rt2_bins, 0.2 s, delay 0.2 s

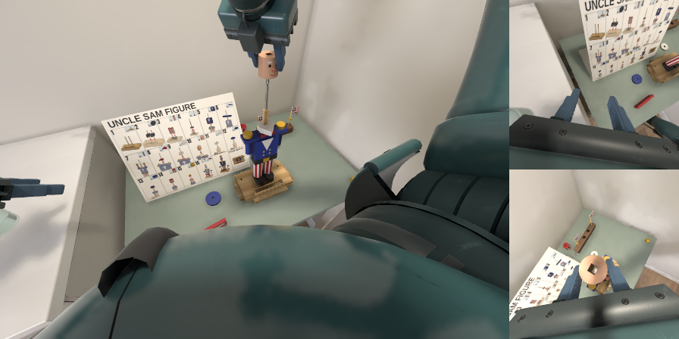R 431 -253 437, 34 -46 -82, -80 -60 1, 43. L 466 253 282, 43 -36 -83, -65 -76 -1, 52. Base. Head -29 52. Camera 95 -37 575, 54 -30 -78, -48 -88 0

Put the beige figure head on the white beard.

0 128 128 116 128 128 128 179 128 128 128 128 128 128 135 128 128 128 128 128
